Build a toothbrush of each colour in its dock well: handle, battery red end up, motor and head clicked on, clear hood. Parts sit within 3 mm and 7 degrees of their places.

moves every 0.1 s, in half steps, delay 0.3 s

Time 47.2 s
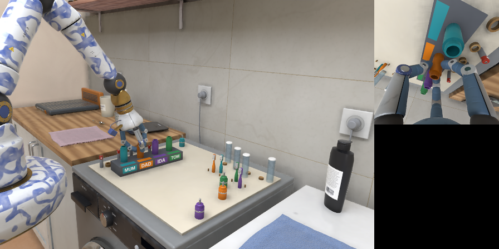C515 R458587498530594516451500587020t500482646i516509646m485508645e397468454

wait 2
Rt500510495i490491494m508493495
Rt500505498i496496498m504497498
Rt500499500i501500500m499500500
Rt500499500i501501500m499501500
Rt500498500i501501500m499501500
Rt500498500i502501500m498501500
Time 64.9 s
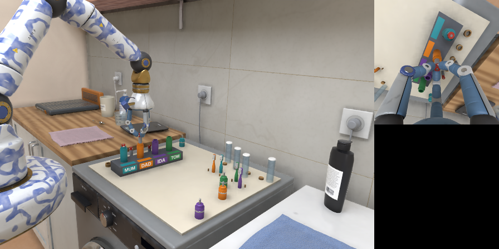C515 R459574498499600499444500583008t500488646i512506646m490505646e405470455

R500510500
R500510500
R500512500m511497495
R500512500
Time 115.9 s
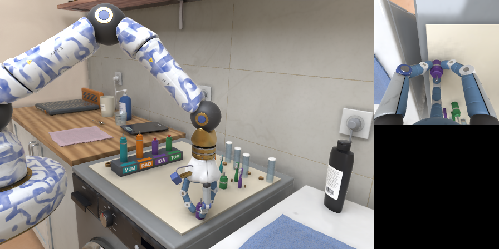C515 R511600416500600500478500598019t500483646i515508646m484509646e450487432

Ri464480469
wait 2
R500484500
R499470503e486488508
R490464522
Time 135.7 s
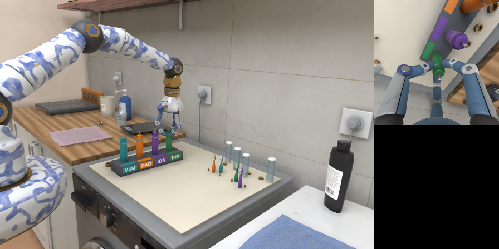C515 R485578517497600504439495579022t500484645i520510646m484510647e425493467

Rt500489501i507505500m491504500
Ri506504501m493503500
Ri502502501
Rt500498501i499500501m499500500
Rt500499501
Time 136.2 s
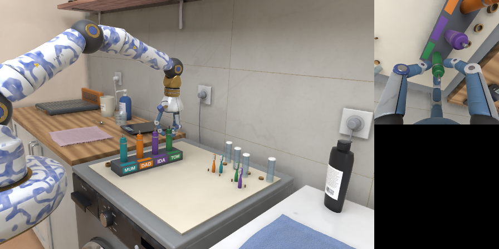C515 R485578517497600504439495579036t500476645i524513646m478513646e425493467

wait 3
R500486500
R500472500
R500456500
R500448500
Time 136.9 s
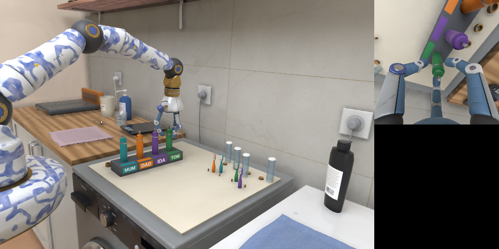C515 R485578517497600504439495579040t500472647i525514647m476514646e425493467

R500444500497500499500
R500448500497500497500
R501458502497500497500
R500470500
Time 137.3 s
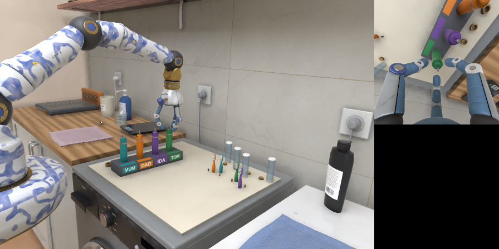C515 R485569517497600504439495579040t500472647i524514647m476514646e424490465

hold
R500496500
hold
hold
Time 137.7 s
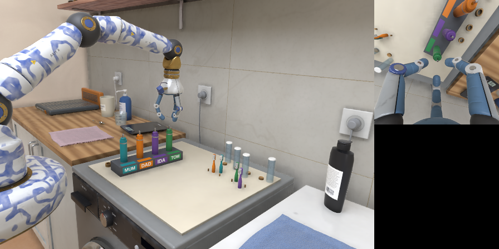C515 R485561517499600502439498579040t500472647i524514647m476514646e423488465

B500496500
B500486500
B500472500
B500460500
B500453500
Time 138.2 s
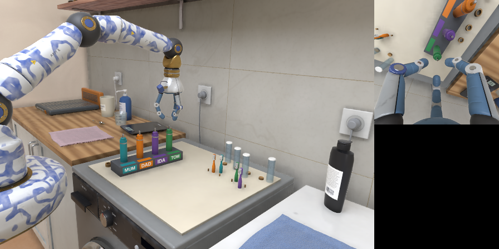C515 R485561517499600502439498579040t500472647i524514647m476514646e425488463

B500452500
B499456500
B499465500
B500479500
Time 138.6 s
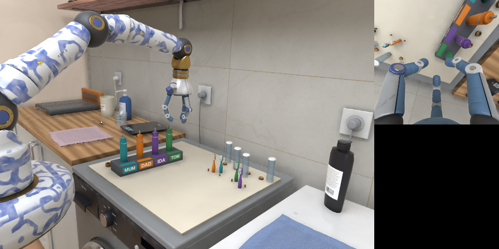C515 R497561504499600502439498579040t500472647i524514647m476514646e437488450

hold
hold
hold
hold
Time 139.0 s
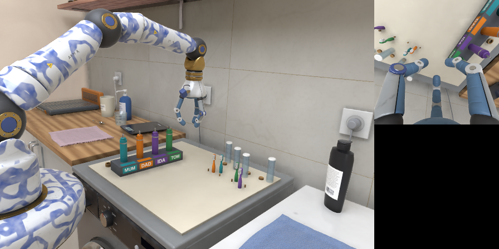C515 R505561494499600502439498579040t500472647i524514647m476514646e444488442

hold
hold
R514498496500516500500
R529500491500536500500t500503500i497498500m502499500
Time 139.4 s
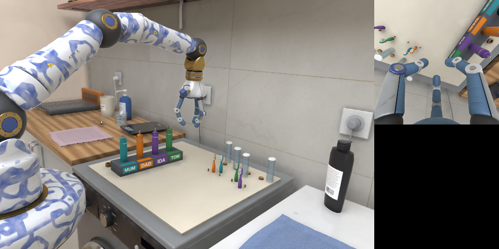C515 R505561495499600502439498579040t500472647i524514647m476514646e444488442

R546514486502558499500t500503499i495497498m504498499
R556526483502574499500t500514495i482490492m517490493
R562538481502582499500t500502500i498499500m502499500
R565544479501584497500t500509497i489494495m511494495
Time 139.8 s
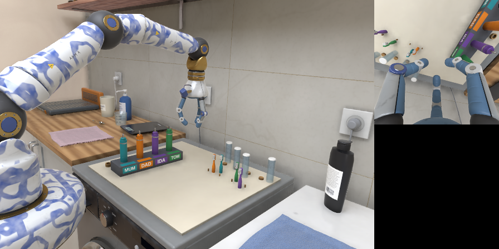C515 R510562493499600502459498591036t500474646i522513647m477513646e447491442

R563548480501584497500t500495503i507504504m494504504
R562548481503580497500t500496502m495503503
R554548484504572498500
R546546486502558499500
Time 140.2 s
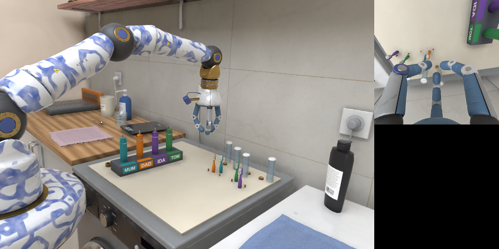C515 R522569490501600503510497599017t500482644i513507643m486508643e455501443

R529540491502538499500
R514532496501518497500
R504516498
hold
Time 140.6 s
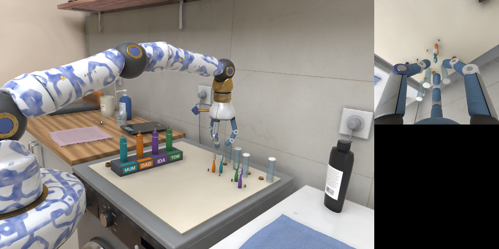C515 R532579487503600503554496584030t500477647i520511647m480512647e462511441

R500500500500500500500
hold
hold
R497516499
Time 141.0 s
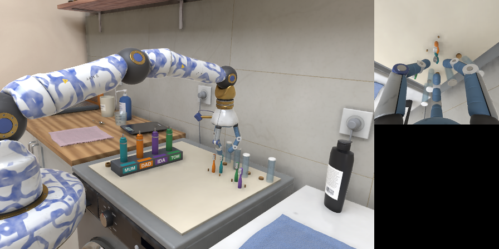C515 R533582486504600503558495581031t500477647i520511647m480512647e462512442

R496534500
R496546500
R497550499e498520510
R498546501e500522509
R498538501e499518507
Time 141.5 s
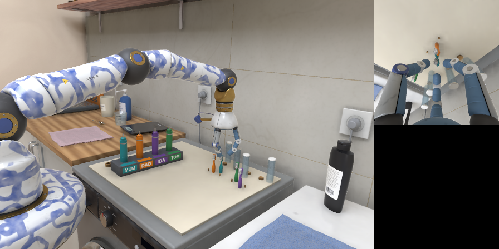C515 R533588486504600503558495581031t500477647i520511647m480512647e462513443

R500528500e502514504
R501520497e502512504
R500512500
R500504500
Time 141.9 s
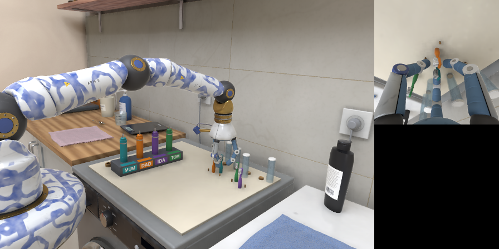C515 R532596487504600503558495581031t500477647i520511647m480512647e461517444

hold
Rt500503500i497499500m503498500
Rt500505500i495497500m504497500
Rt500505500m505497500
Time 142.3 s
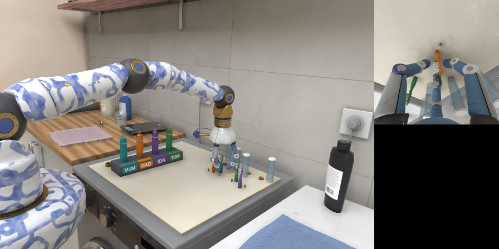C515 R533598486504600503558495581031t500477647i520511647m480512647e461518444

Rt500505500i495497500m505497500
Rt500505500i495497500m505497500
Rt500505500i495497500m505497500
Rt500505500i495497500m505497500
